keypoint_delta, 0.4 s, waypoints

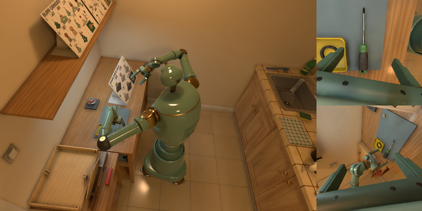R -100 1056 1122, -70 59 -40, 52 81 29, 110. L -239 1316 861, 10 99 12, 96 -7 -28, 110. Camera 2195, 6 77 64, 100 -7 0

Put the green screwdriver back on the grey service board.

R500500500500500501500500501 L488484451539462563559457614
